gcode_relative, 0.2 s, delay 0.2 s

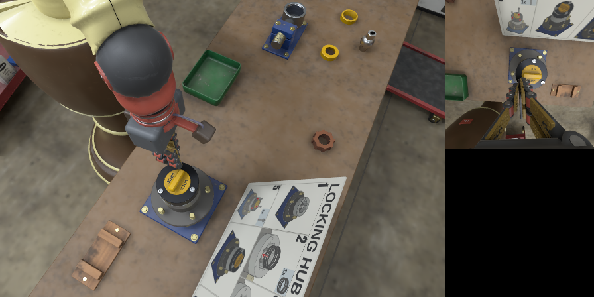R 463 -311 183, 1 -1 -100, -2 -100 1, 4. Camera 629 -487 726, -13 38 -91, 94 35 1

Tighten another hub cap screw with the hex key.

G91 G1 X0.4 Y-1.5 Z1.6 A-0.1 B0.1 C16.3 S0.0
